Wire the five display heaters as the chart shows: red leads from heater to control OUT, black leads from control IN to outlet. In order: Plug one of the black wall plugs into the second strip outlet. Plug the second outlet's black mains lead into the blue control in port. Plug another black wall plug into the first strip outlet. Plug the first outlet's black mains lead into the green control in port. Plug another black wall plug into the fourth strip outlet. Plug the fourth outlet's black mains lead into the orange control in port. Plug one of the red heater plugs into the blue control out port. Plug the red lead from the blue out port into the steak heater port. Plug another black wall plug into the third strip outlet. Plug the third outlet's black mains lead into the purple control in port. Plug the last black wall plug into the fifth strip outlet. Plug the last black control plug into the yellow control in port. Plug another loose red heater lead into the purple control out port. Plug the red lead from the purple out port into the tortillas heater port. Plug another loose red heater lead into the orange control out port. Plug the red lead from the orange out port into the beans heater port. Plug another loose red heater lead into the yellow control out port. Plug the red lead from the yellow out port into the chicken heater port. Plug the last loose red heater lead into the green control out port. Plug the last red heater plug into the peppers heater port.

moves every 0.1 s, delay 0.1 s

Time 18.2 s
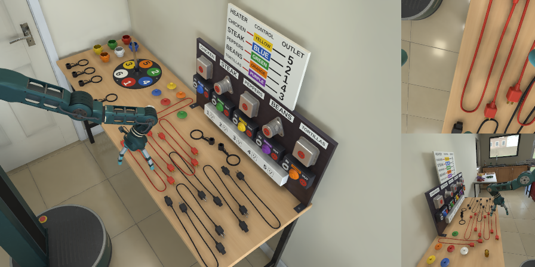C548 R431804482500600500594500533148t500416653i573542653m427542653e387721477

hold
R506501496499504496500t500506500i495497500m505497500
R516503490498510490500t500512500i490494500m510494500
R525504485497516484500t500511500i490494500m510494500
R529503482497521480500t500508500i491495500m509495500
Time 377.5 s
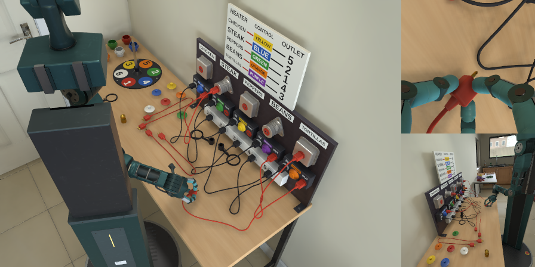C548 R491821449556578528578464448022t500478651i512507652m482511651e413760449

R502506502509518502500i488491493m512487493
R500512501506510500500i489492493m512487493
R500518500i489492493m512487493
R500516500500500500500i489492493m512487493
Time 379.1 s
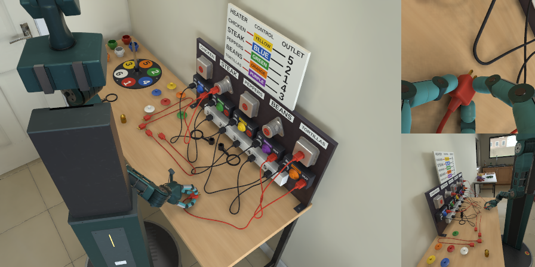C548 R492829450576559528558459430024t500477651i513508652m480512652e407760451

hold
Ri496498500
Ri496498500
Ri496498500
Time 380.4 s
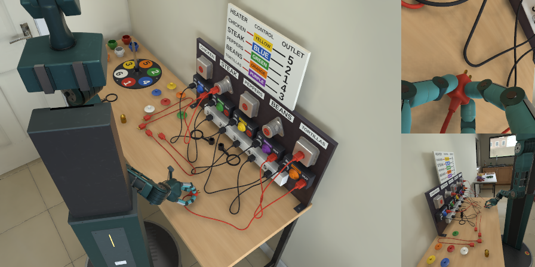C548 R492823450576559529558459430015t500477651i504502649m482510651e405760452

Ri493495495m513491493
Ri493495496m513491493
Ri493495496m513491493
R500498500t500514494i492494494m515489491
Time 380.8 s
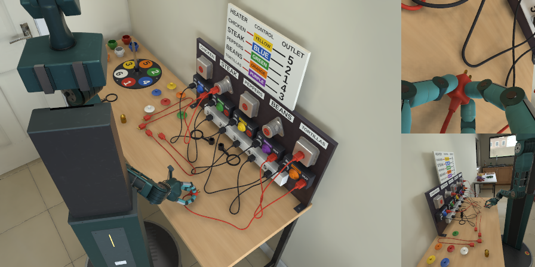C548 R492823450576559529558459430015t500477651i504502650m482510651e404760452

R500488499495500500500t500515493i490493493m516488490
R501476500490500501500i490493493m517488490
R510464505489499499500i491493494m516488490
R521457511491498497500i491493494m516488490
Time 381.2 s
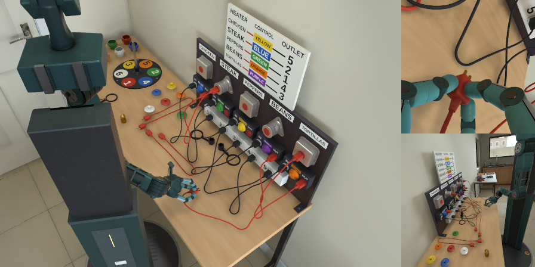C548 R493813450576561523559452435015t500478651i504502650m482510651e401760454

R531457514497498495500i491493494m516487490
R537461515504497494500t500516492i490492493m518486489
R541464515508496494500t500519491i488491491m520485487
R543465514509496495500t500521489i485490488m523483484
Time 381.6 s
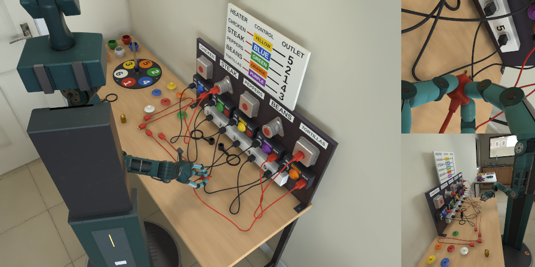C548 R506798456579556525557448437014t500478651i503502650m482510651e406760451

R543465514508495496500t500515493i492493495m516487490
R543465513508495496500i493494495m516486490
R543465513507495496500i493494495m516486490
R543464512505496497500i493493495m516486490
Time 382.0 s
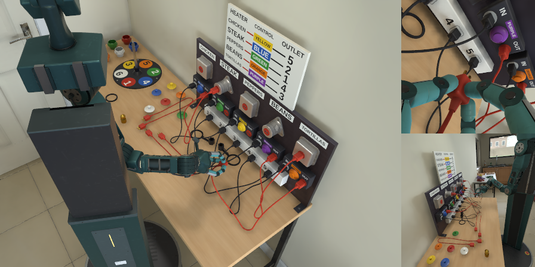C548 R525783462580548537559452435014t500478651i503502650m482510651e424758447

R542464512504497497500i493493495m516486490
R542464512503498498500i493493495m516485489
R541463512502498498500i494493495m515485489
R540463511502499499500t500516492i494493495m515485489
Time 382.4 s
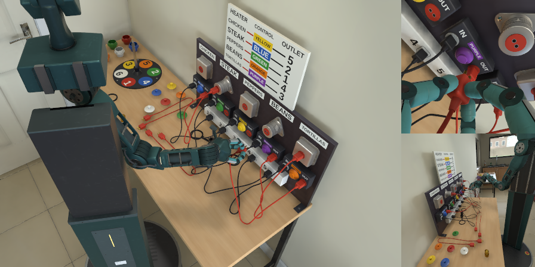C548 R545765468580542543560454435014t500478651i503502650m482510651e447749444

R533469510i494493495m515485489
R524477508i494494496m515485489
R512487504i495494496m515485489
Ri495494496m515485489
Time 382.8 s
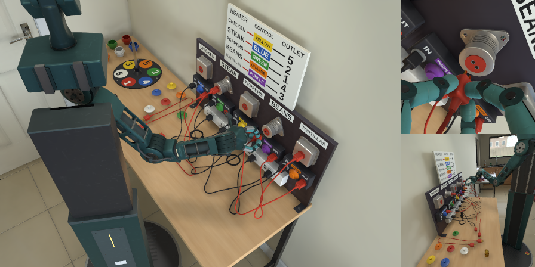C548 R556755472579542544560455434014t500478651i504502650m482510651e458742444

Ri495494496m515485489
R499500500i495494496m515484489
R501500500i495494496m515484489
R504501502502499499500t500517491i495494496m515484489
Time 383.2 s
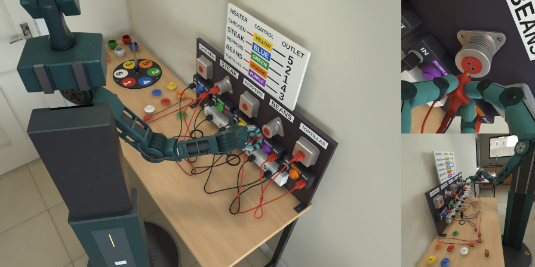C548 R556755472580542544560454434014t500478651i504502650m482510651e458742444

R506501504503499499500i495494496m515484489
R505501504i495494496m515484489
R505500504i495494497m515484489
R505499504i495494497m515484489
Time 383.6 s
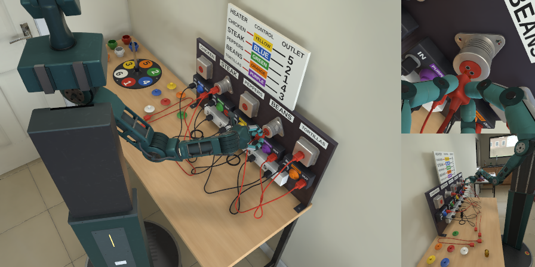C548 R558755473579540546560456434014t500478651i504502650m482510651e459741444

R505499504i495494497m515484489
R506500505i495494497m515483489
R508501506i495494497m515483489
Rt499519490i494493495m518482486
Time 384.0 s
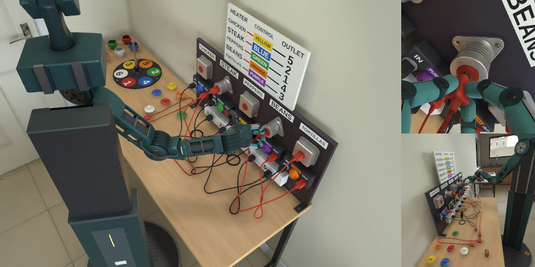C548 R560755475579540546560456434014t500478650i504502650m482510651e462739445

R506501505t499522488i491492493m521480484
R506502505t499524487i489490492m523479482
Ri489490492m523479482
Rt499523488i490491492m523479482
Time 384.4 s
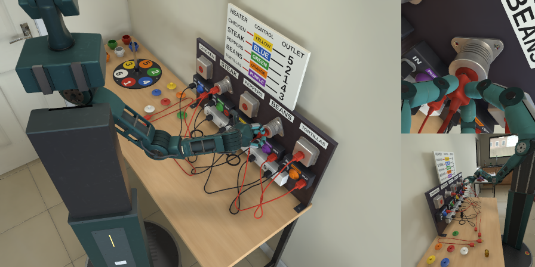C548 R561755475580540546560456434014t500478650i503502650m482510650e462739445

Rt499522488i490491493m523479482
Rt500520490i491492494m522484485
R502501501t500509496i496496497m510491494
R499500499t500499500i501500500m500500501
R498500499m499500500
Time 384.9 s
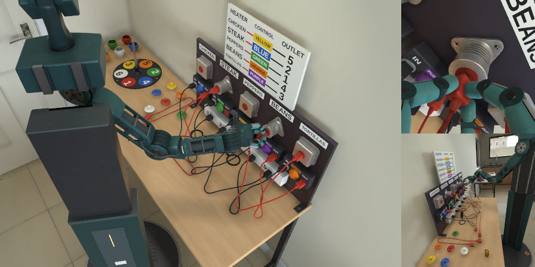C548 R561755475580540546560456434015t500477651i504502650m482510651e462739445

R499500499t500499500i502501500m499501500
R499500498t500499499i502501500m499501499
Rt500498499i503502500m498501499
hold
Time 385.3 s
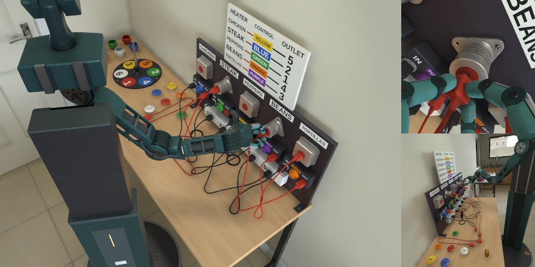C548 R560755475579540546560456434020t500475650i506503650m480512651e461739445

Rt500499500m499500500
R493503495500496499500m502499500
R482507488499490498500t500496502i506504501m497502502
R482507488499491498500t500500502i514508503m499500502
